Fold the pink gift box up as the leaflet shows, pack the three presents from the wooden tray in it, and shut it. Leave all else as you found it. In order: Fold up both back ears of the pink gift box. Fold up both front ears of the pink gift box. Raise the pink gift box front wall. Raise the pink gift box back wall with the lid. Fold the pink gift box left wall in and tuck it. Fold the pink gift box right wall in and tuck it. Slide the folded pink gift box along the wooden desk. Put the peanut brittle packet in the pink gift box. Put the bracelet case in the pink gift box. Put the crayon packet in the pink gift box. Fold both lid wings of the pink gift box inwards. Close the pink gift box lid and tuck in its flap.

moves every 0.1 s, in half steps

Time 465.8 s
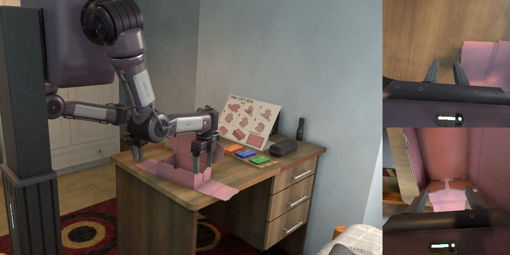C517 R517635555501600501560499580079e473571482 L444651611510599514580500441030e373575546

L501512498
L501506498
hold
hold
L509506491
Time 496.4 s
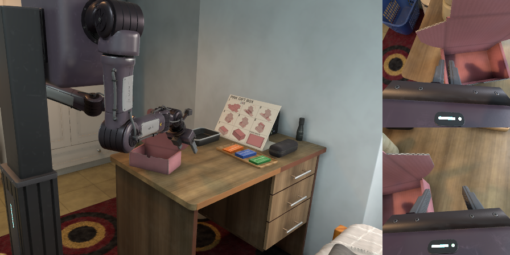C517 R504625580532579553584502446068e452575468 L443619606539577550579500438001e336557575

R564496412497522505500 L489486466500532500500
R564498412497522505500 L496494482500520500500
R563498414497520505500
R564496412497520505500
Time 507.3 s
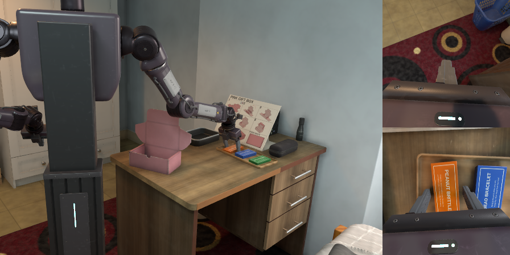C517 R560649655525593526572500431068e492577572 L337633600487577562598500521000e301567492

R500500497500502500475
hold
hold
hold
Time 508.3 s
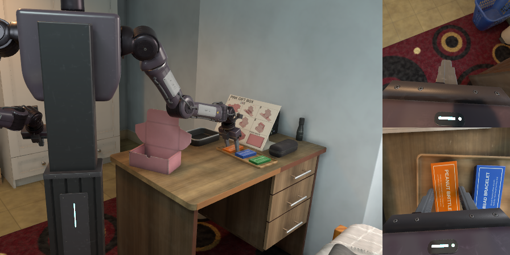C517 R560647655525593526572500430051e492577572 L338633600486577562598500521000e301567492

R482436465500508500500
R468440432500516500500
R460450413500524500500
R458462403500530500500
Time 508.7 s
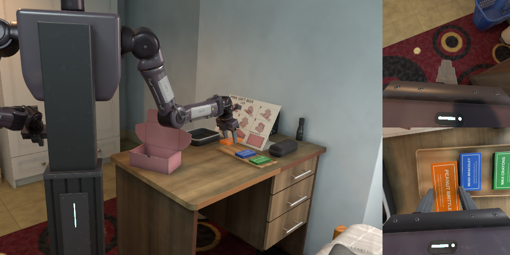C517 R555634643528593523564500423051e483585559 L337633600486577562598500521000e301567492

R456468402499532502500
R456470402499534502500
R456470402500534500500
R455472401498532499500
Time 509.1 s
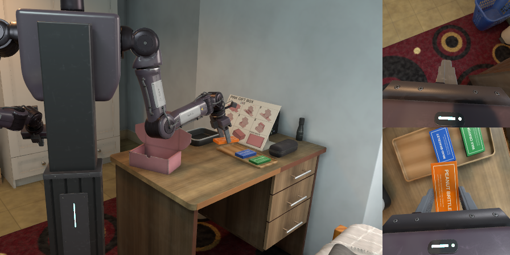C517 R545626621533593516542500409051e474590541 L337633600487577562598500521000e301567492

R453476399499532502500
R453482399499534502500
R452490398499534502500
R449500399499532502500
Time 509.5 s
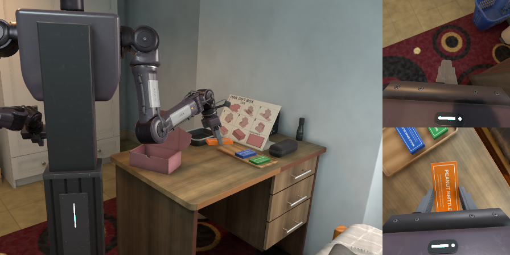C517 R535621599535593507519500402051e468587521 L337633600487577562598500521000e301567492

R438508408500532500500
R424512422500532500500
R411516438500532500500
R404520453499534502500
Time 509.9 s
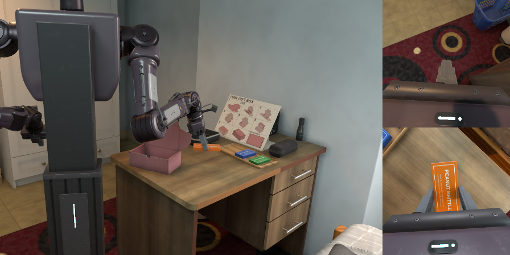C517 R519623582537593499494501400051e471575498 L337633600487577563598500521000e301567492

R400524462499534502500
R395524471499532502500e603446491
R392520489499532502500
R392514512499532502500
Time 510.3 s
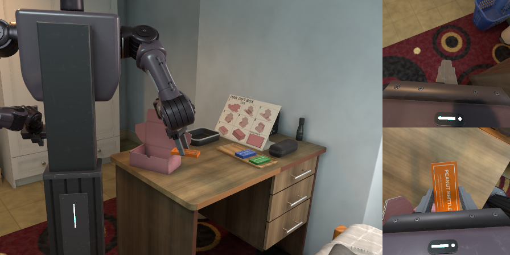C517 R496627577535593489470500405051e495564497 L337633600487577563598500521000e301567492

R398508533499524502500
R404504548499514502500
R406504555
R410502556
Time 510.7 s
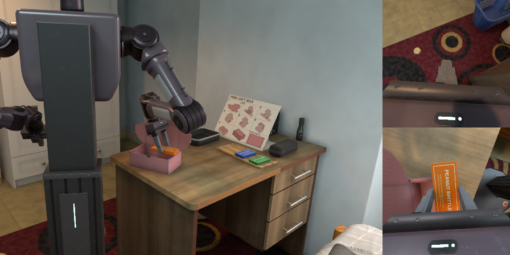C517 R474627586533593484458499409051e501573517 L337633600487577562598500521000e301567492

R429502545
R452502530
R476502514
R493502505
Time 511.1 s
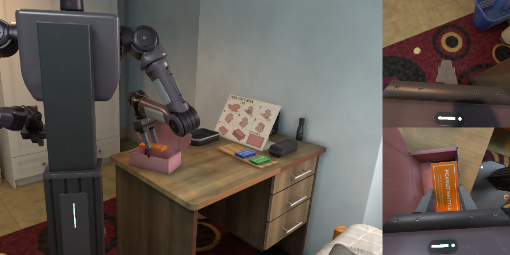C517 R462627593532593484458499409051e497580529 L337633600487577562598500521000e301567492

hold
hold
R501502498501500498500
hold
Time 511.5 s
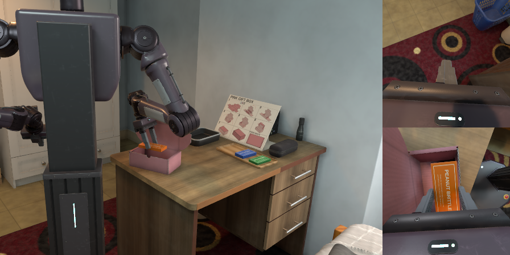C517 R462628593533593485458500409051e497580529 L337633600487577562598500521000e301567492

R502508507
R503522521
R504542524502500501500
R502562517
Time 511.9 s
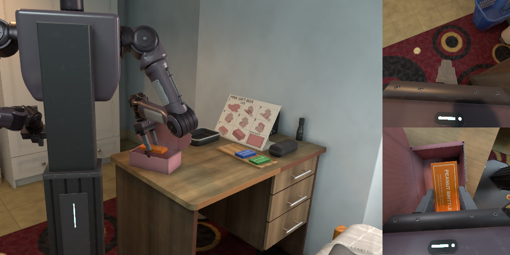C517 R463632597533593485458500409051e495581531 L337633600487577562598500521000e301567492

R501574508
R502576501
R501564498
R500540497
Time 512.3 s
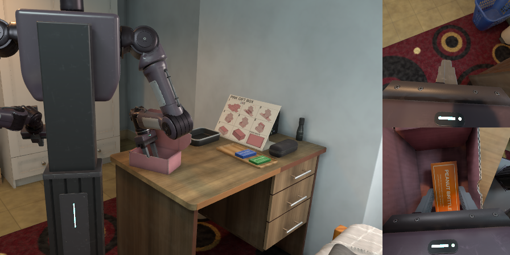C517 R463648598533593485458500409051e491583530 L337633600487577562598500521000e301567492

R500520497501500498510
R501508498501500498509
hold
hold
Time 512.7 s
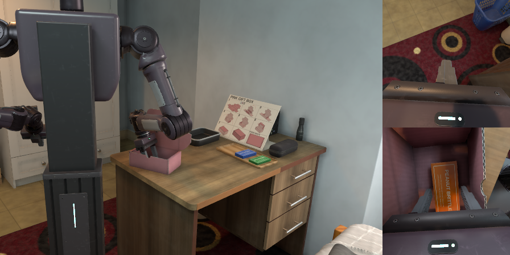C517 R463650598533593485458501409061e490583531 L337633600487577562598500521000e301567492

hold
hold
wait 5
R503504500
hold
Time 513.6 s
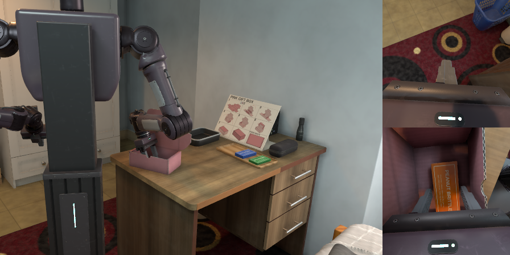C517 R463650598533593486458501409060e490583531 L337633600487577562598500521000e301567492

hold
hold
R498480499
R498456499
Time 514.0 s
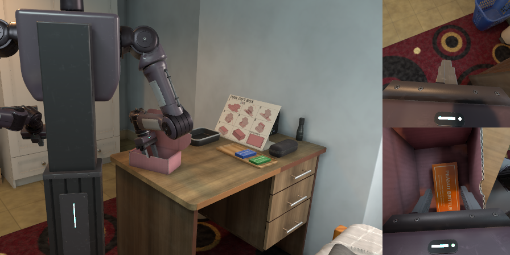C517 R463647598533593486458501409060e491583531 L337633600487577562598500521000e301567492

R501434498
R501422496
R496420486e517490498
R499430473500500500512
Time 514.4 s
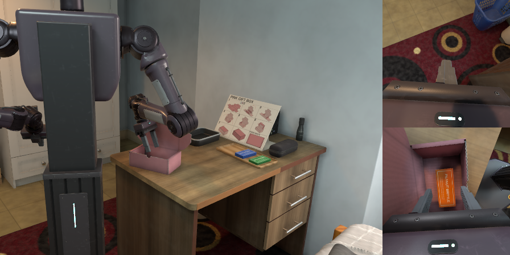C517 R463630596533593486458501409060e495581531 L337633600487577562598500521000e301567492

R534460458
R573492446
R592506441
R595508441
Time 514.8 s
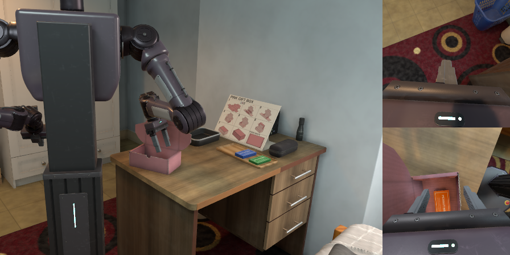C517 R478627585533594486458501409072e501573516 L337633600487577563598500521000e301567492

R594506445500500500500
R598504453
R603498476
R609492496
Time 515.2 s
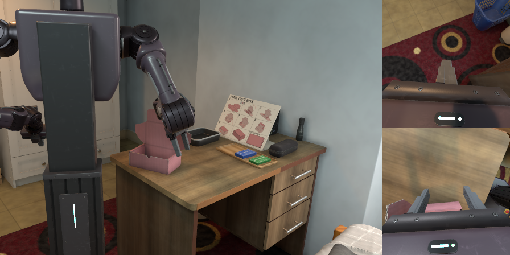C517 R500627577532594486458500409072e492567498 L337633600487577563598500521000e301567492

R608488516
R605486529498498499500
R603486538498488499500
R604488544501476498500
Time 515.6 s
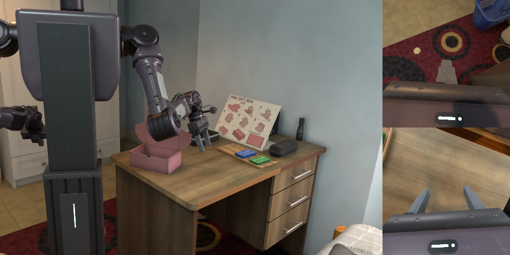C517 R524623584533593487464500407072e481577504 L337633600487577562598500521000e301567492

R601492547501468498500
R600496548501464498500
R599500553501464498500
R599502556500464500500
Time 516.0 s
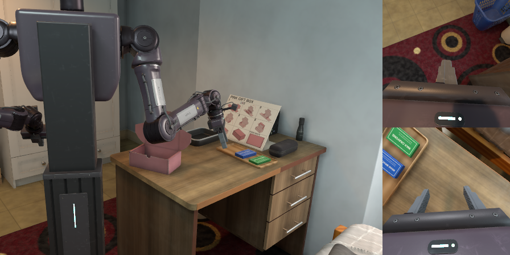C517 R546622595535593497490500401072e476586521 L337633600487577562598500521000e301567492

R598502557500462500500
R598504557501462498500
R594504562501462498500
R586506568501462498500
